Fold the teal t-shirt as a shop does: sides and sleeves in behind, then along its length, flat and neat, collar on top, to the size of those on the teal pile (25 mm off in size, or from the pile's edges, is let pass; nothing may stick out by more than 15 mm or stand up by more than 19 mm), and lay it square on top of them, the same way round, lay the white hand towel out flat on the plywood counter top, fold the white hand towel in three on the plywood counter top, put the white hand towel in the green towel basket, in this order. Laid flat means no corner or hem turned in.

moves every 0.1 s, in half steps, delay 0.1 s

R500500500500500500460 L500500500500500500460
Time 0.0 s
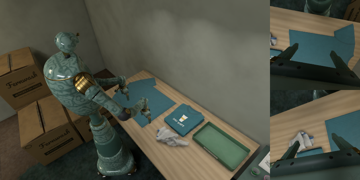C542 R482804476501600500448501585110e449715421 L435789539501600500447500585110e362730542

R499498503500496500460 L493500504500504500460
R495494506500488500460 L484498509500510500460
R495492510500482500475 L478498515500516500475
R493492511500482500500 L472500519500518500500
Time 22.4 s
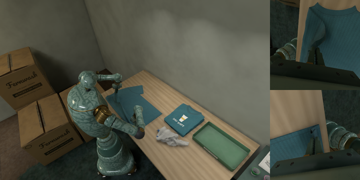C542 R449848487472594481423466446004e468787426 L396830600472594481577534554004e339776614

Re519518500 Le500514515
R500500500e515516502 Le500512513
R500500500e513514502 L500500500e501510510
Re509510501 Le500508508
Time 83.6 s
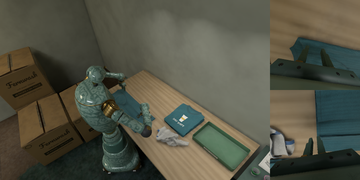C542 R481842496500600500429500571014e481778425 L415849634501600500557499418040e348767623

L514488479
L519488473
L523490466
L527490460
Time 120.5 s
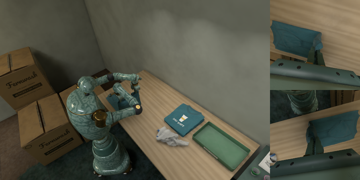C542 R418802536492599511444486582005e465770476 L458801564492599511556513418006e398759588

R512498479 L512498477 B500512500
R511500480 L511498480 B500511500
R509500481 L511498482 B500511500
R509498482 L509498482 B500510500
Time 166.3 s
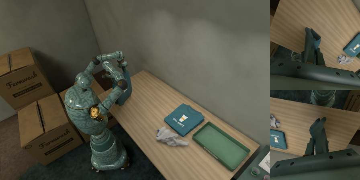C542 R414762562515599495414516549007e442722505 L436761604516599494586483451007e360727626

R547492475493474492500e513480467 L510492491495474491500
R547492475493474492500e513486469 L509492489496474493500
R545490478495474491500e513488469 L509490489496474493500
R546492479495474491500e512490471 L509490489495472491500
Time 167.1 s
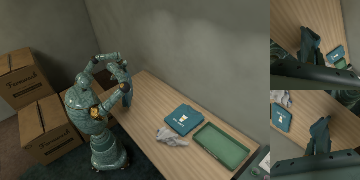C542 R435759554532595499406532510007e448718490 L440758600532595499594468491007e357724626

R545492488502472487500 L503492489502472487497
R543492491502472487500 L503492489502472487500
R542494493502474487500e520518471 L501492489502474487500
R542492495503474489500 L500492487503474489500
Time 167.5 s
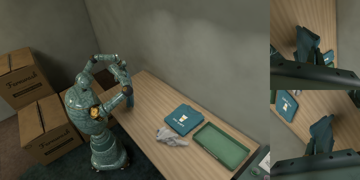C542 R445757552540591509409541490007e453723484 L441757597541591508590459510006e355721626

R539492496503476489500 L498492488503476489500
R537494497503476489500 L499494490501476489500
R535494498501478489500 L500492492501476489500
R533496498501478489500 L497494490501478491500
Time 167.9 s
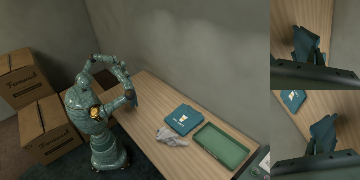C542 R454756551545588517416548475007e458730479 L441756595546587517583451526006e355717624

R530496501501480489500 L497494490501480491500
R530494501501482491500 L497494490501482491500
R526494502502482493500 L498494492502484493500
R522496504502484493500 L495496491502484493500
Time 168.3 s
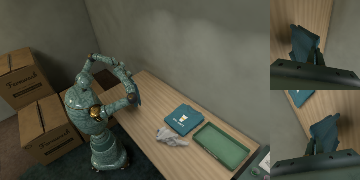C542 R460755552547584525424553463007e460737477 L440755593548584525576446537006e355713621

R520496504501486491500 L496494493502484493500e497478484
R518496503502488493500 L496496493502488493500
R511498501 L497498497501492496500
R502498499501498497500
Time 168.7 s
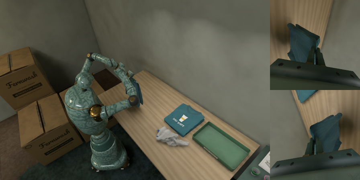C542 R464755552548582530430557458007e461743476 L440754592549582530569442543006e355710619

R498498501
L497498499
hold
hold
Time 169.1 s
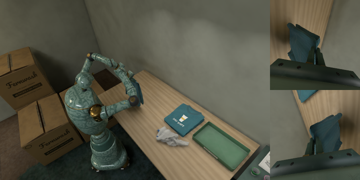C542 R464755553549582531430558458007e461743476 L440754592549582530569442543006e355710619

hold
hold
B501496500
B502490501
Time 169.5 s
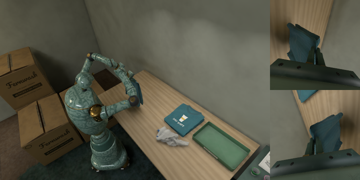C542 R464755553549582530430558457007e462743476 L440754592549582530569442543006e355710618

B504482502
B506474502
B508467503
B509462503
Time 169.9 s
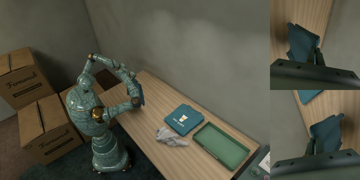C542 R472755545549582531430558457007e470743469 L447754584549582531569442544006e362710610

B510455504
B511449505
B513445505
B514441505
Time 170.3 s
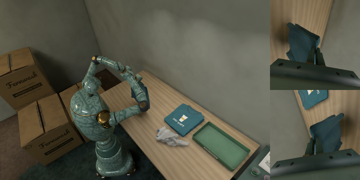C542 R487755531548582531431558456007e486743455 L462754570548582531568442545006e376710595

B515437505
B515435505
B515433506
B515432506
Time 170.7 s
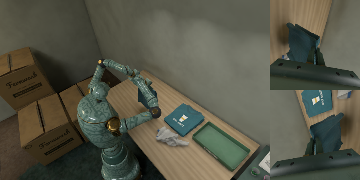C542 R508755513548582532432558455007e508743436 L482754551548582532568442546006e396710574

B516432506
B516432506
B515435505
B515436505
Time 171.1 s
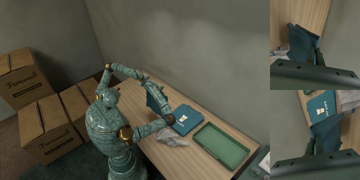C542 R530755494547582533432558454007e531743418 L503754532547582533567442547006e417710554

B514439505
B513443505
L498498501 B512448505
B511453504
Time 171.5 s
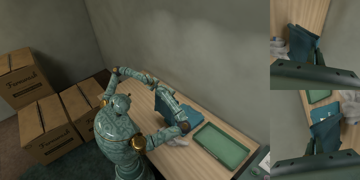C542 R548755478546582534433558453007e551743402 L521754515547582534566442548006e434710536

R496498501 B509459503
B508465503
B507471503
B505478502
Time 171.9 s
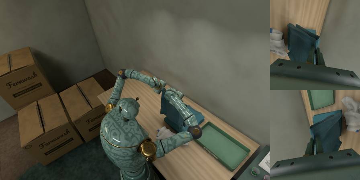C542 R560755468546582534434558452007e563743392 L532754505546582534566442549006e446710525

B503486501
B501494500
hold
hold
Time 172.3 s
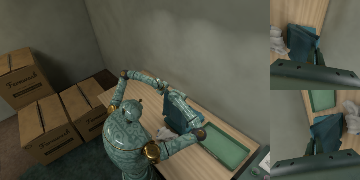C542 R563755466546582534434558452007e566743390 L535754503546582534566442549006e448710523

hold
hold
hold
hold
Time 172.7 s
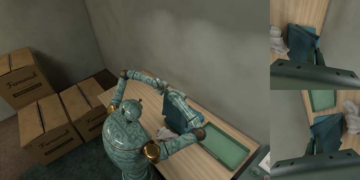C542 R563755466546582534434558452007e566743390 L535754503546582534566442549006e448710523

hold
hold
hold
hold
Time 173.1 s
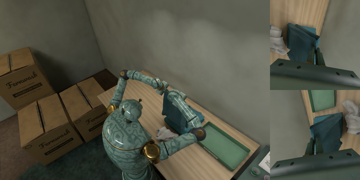C542 R563755466546582534434558452007e566743390 L535754503546582534566442549006e448710523

hold
hold
hold
hold
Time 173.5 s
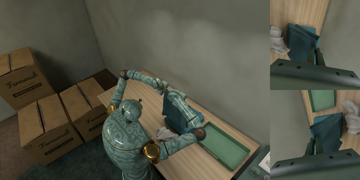C542 R563755466546582534434558452007e566743390 L535754503546582534566442549006e448710523

hold
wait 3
R511500507501500497500 L511498507501500497500
R521498514505500494500 L521498514505500494500
R529500520504500492500 L529500520506500492500
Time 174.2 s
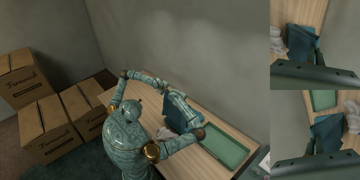C542 R565755468548580535435559453007e566745391 L537754505548580535565440548006e449711523

R532500522506500492500 L532500523506500492500
R535498525508500491500 L535498525506500492500
R538498528507500489500e494538523 L537498526507500489500
R540498529507500487500e493542523 L540498529509502489500
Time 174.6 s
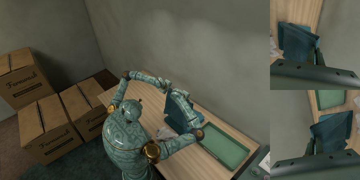C542 R573755473553576539439565456007e565752395 L545754511553575539561434545006e453714524

R543498531509500487500e492540521 L544500533509502489500
R545498532509500487500e491538519 L546498534509500487500
R548500533510500486500 L548498533509500487500
R551498537510502486500 L550498535510500486500
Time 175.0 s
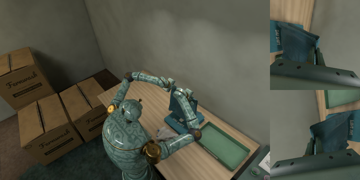C542 R584755481559568543445573460007e563760399 L556754518559568543555427540006e457719524

R551498537510502486500 L551498537510500486500
R551496537510500484500 L554498538510502486500
R554498538510500484500 L554498538510502484500
R554498538510500486500 L553498536510500484500
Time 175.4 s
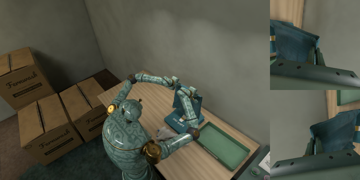C542 R596755489566559546452581465007e562761403 L568754527566559547548419534006e463725523

R552500538510498486500 L552500538510500486500
R551500537510498486500 L551502537510500486500
R551502537510500486500 L551502537509500487500e531522484
R549504537510500486500 L550504535509500489500e531520480
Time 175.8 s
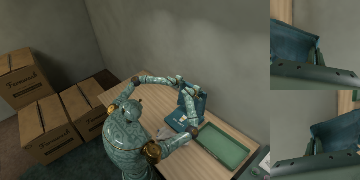C542 R607756497571550550460587471007e560761406 L580755535570550551540413529006e470730520

R546504534509500489500 L548504533509502489500
R543504531509500489500 L545506530507502487500
R542504533509500489500 L543506531507500487500
R540504529507500489500 L540504529507500489500
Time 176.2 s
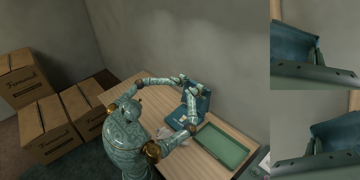C542 R618758505574541553467591476007e557759411 L590757543574541553533409524006e477737516

R535504527508498491500 L537504524508500491500
R530504524508498491500 L532504522508500491500
R530502522506500492500 L529504520506500492500
R527502521506500494500 L527502519504500492500
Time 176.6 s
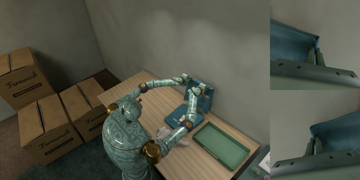C542 R626759511576534555472594479007e553756417 L598759548576534555528406520006e484742508

R522502516506500494500 L524502516504500492500
R511498509 L513500509
R503494501
hold
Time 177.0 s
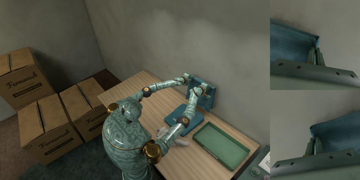C542 R629760513577531556475595482007e549754422 L601759551577531555525405518006e489746501

L499496498
hold
L499498498
hold
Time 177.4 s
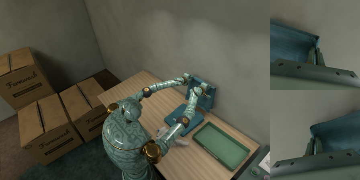C542 R629760513577531555475595482007e549754421 L601759550577531555525405518006e489746501

hold
hold
hold
hold
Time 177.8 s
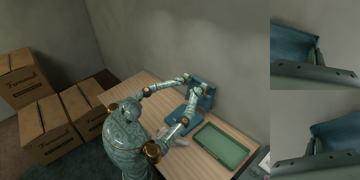C542 R629760513577531555475595482007e549754421 L601759551577531555525405518006e489746501

hold
hold
hold
hold
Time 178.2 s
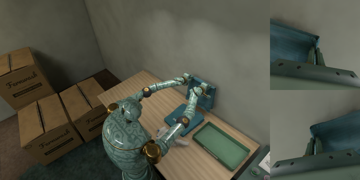C542 R629760513577531555475595482007e549754421 L601759551577531555525405518006e489746501

hold
hold
hold
hold
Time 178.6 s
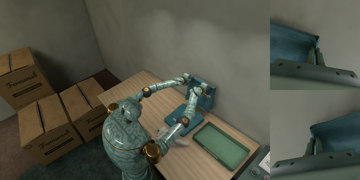C542 R629760513577531556475595482007e549754421 L601759551577531555525405518006e489746501

hold
hold
hold
hold
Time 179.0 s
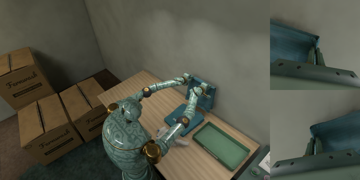C542 R629760513577531556475595482007e549754421 L601759551577531555525405518006e489746501

hold
R497506499 L497504499
R497514499 L497512499
R497518499 L497518499
R497520497 L497520497502500499500
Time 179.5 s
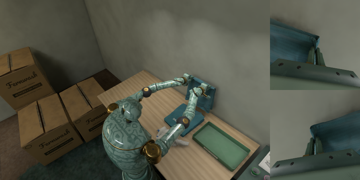C542 R629762513577531556475595482007e549756421 L601761550577531555525405518006e488747502

R496522495 L496522495
R494524495 L494524495
R492526494 L492526494
R489530491498500501500 L487528493498500501500
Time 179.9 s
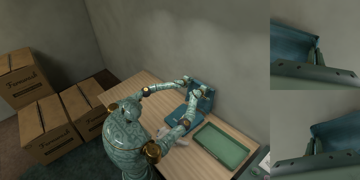C542 R628767512577531556475595482007e551760418 L601767550577531556525405518006e486749506

R481532487499500503500 L481532487
R474532483499500503500 L475534480499500503500e478496536
R467532475499500503500e525538459 L467534475499500503500e473490540
R463534469499500503500 L460534473497500503500
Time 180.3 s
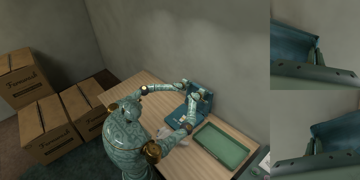C542 R623775509577533555473594481007e556769411 L596775546577533555527405519006e481748514

R457536469497500503500 L455534470497500503500
R455538468497500503500 L455538468497500505500
R457538469497500505500 L457540469
R459540469 L460540471497500503500
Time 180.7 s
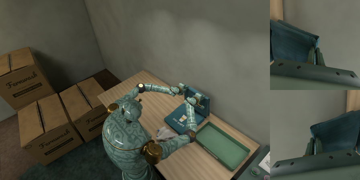C542 R614784502576536554471593479007e558778402 L587783540576536555529407521006e474749521

R461540470497500503500 L460540473497500505500
R462540472497500505500 L460540473497500505500
R463538474497500505500 L462540472497500505500e485506513
R465538473495502504500 L465538473495500506500
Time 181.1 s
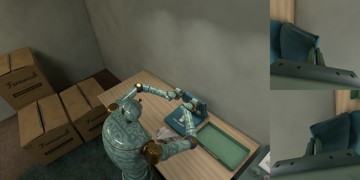C542 R606793496574540554468592477007e558786395 L578792534575539554532408523006e470752525

R465536475497502503500 L465534475
R466534477497500505500 L466536477497500503500
R468534477497500505500 L468534477497500505500
R470532478497500503500e498516480 L470530478497500505500
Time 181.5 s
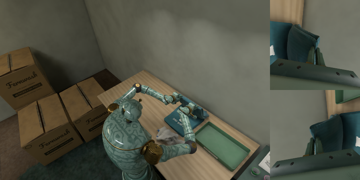C542 R598801491573543552465590475007e557792390 L571800528574543552535410525006e467755528

R473530479497500503500 L473530479
R476526482 L474528483499500503500
R476524484499500503500 L476524484499500503500
R481518485499500503500 L481518485499500503500
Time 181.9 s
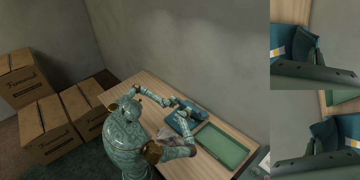C542 R592808487573545552463589473007e556795387 L565807524573545552537411526006e465758529

R489510491499500503500 L489510491
hold
hold
hold
